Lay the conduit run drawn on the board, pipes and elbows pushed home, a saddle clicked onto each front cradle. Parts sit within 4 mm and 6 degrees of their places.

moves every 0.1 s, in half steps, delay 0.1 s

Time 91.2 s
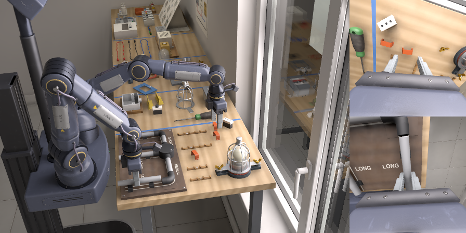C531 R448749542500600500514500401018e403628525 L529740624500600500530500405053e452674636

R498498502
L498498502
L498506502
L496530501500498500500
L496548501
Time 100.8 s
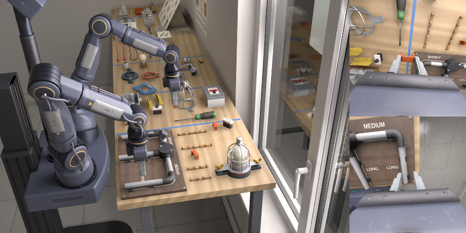C531 R456730536500600500515500401031e392630515 L480726646499600500515500401036e410633657

R524470419500500500500 L436504417
R523496425 L436508417
R519516440 L436510417500502500500
R511514469 L435510419
R501504492 L435508419
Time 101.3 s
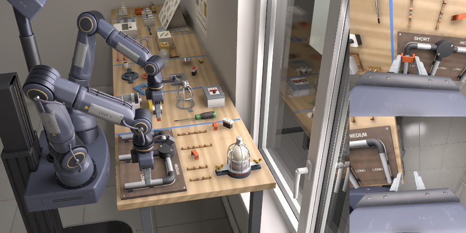C531 R462728517499600501515501401031e395629517 L463729623499600500514500401036e402629652

L436510417
L436510416
L437510420e488496460
L439512422
L442516427
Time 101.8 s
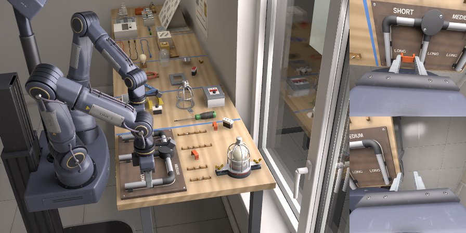C531 R462728517500600500515500401031e395629517 L446732601499600500514501401036e398628643

L449524436
L459538449
L471548465
L484542483
L493528495
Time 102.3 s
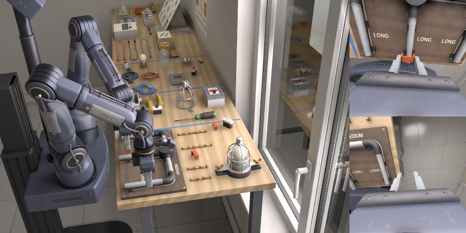C531 R462728517500600500515500401031e395630517 L435741587499600500514501401036e401630631

L498514502
L498508502
hold
hold
hold
